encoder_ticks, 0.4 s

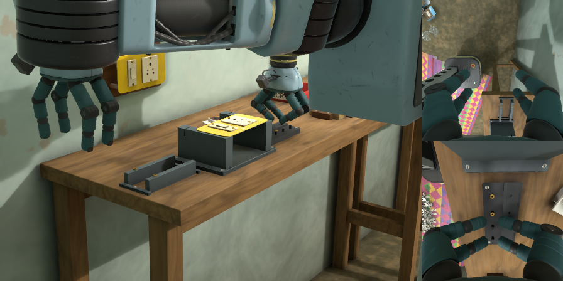R joints 95 69 -117 114 -97 68 -134, 411 -279 31, 0 0 -100, 100 0 0, 14, tips 19 -15 109, 19 15 109, -19 15 109, -19 -15 109. L joints 105 80 -100 125 -86 93 44, 380 329 164, 0 0 -100, 100 0 0, 75, tips 19 46 131, 19 -45 131, -19 -45 131, -19 45 131. Torso joints 672. Base. Camera -311 898 434, 59 -75 -31, -79 -62 0
3125,2830,720,3347,939,2824,528,14,19,-15,109,19,15,109,-19,15,109,-19,-15,109,3244,2962,905,3473,1068,3106,2553,75,19,46,131,19,-45,131,-19,-45,131,-19,45,131,672,0,0,2048

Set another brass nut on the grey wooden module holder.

3100,2814,713,3329,924,2796,531,14,19,-15,109,19,15,109,-19,15,109,-19,-15,109,3244,2962,905,3473,1068,3106,2553,75,19,46,131,19,-46,131,-19,-46,131,-19,46,131,672,0,0,2048
